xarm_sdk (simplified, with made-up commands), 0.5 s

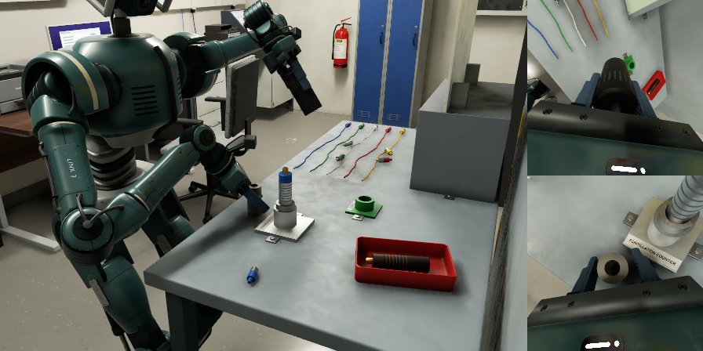R 387 -2 30, 48 43 -77, 66 -75 0, 55. L 392 219 252, 57 -1 -82, 68 -56 48, 49. Base. Camera 845 -855 494, -43 82 -38, 89 46 -1
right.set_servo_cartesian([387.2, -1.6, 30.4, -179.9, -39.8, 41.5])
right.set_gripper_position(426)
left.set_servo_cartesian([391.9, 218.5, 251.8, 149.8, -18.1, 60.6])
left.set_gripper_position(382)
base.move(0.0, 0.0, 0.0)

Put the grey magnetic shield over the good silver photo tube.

right.set_servo_cartesian([387.1, -3.1, 31.4, -179.9, -39.8, 41.5])
right.set_gripper_position(350)
left.set_servo_cartesian([391.7, 218.5, 252.3, 149.8, -18.1, 60.6])
left.set_gripper_position(276)
base.move(0.1, 0.0, 0.0)
